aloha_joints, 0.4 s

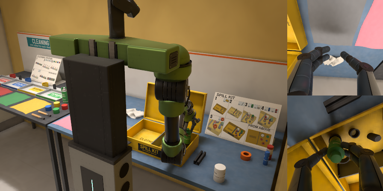R joints -18 7 111 -22 -84 -149, 536 -118 932, 0 0 -100, -95 31 0, 32, tips 0 -25 144, 12 22 146, -12 26 146. L joints 23 14 123 -34 -107 -128, 480 444 1042, 18 0 -98, 0 100 0, 26, tips 0 22 146, 12 -21 147, -12 -21 147. Torso joints 653. Base. Camera -759 -637 1736, 78 51 -38, 54 -84 -1
[0.402, 0.240, 2.145, -0.600, -1.864, -2.237, 0.21, 0.000, 0.022, 0.146, 0.012, -0.021, 0.147, -0.012, -0.021, 0.147, -0.308, 0.128, 1.936, -0.382, -1.469, -2.600, 0.26, 0.000, -0.025, 0.144, 0.012, 0.022, 0.146, -0.012, 0.026, 0.146, 0.653, 0.000, 0.000, 0.000]

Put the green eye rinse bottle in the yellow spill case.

[0.402, 0.240, 2.145, -0.600, -1.863, -2.237, 0.21, 0.000, 0.022, 0.146, 0.012, -0.021, 0.147, -0.012, -0.021, 0.147, -0.309, 0.114, 1.911, -0.384, -1.434, -2.586, 0.14, 0.000, -0.005, 0.138, 0.012, 0.007, 0.141, -0.012, 0.008, 0.141, 0.653, 0.000, 0.000, 0.000]
